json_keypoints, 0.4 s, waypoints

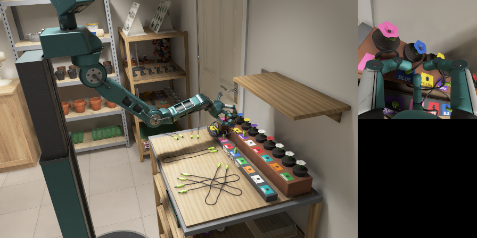R 763 112 123, 81 -17 -57, -12 -98 13, 26, tips 0 -22 137, 19 11 136, -17 10 137. Base. Camera 115 -1185 808, 23 87 -43, 96 -28 -5
{"arm": {"points": [666.3, 132.2, 191.4, 765.6, 134.2, 120.2, 760.2, 88.9, 126.3], "thumb": [0.0, -22.3, 137.0], "index": [18.7, 10.8, 136.3], "middle": [-17.3, 10.0, 136.7]}, "base": [0.0, 0.0, 0.000]}

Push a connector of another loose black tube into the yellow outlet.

{"arm": {"points": [665.1, 132.6, 189.2, 763.9, 135.0, 117.3, 758.5, 89.0, 123.5], "thumb": [0.0, -21.8, 136.2], "index": [19.3, 11.1, 136.1], "middle": [-18.0, 10.3, 136.7]}}
